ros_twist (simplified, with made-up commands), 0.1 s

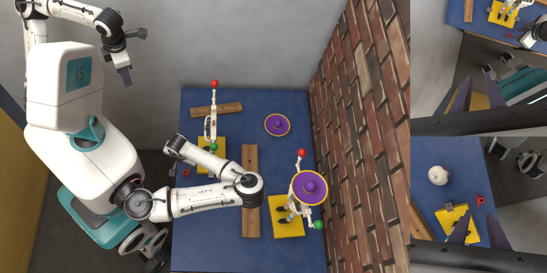R 314 -138 117, 15 5 -99, -32 95 0, 37. L 301 118 456, -1 0 -100, -39 -92 0, 30. Base. Camera -40 -561 1474, 33 30 -90, 69 -72 1

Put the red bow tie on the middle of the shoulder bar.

right_twist: {linear: {x: -0.008, y: 0.007, z: -0.108}, angular: {x: 0.01, y: -0.08, z: 0.62}}
right_gripper: {position: 0.037}
left_twist: {linear: {x: 0.000, y: 0.000, z: 0.000}, angular: {x: 0.00, y: 0.00, z: 0.00}}
left_gripper: {position: 0.030}
cmd_vel: {linear: {x: 0.000, y: 0.000}, angular: {z: 0.00}}
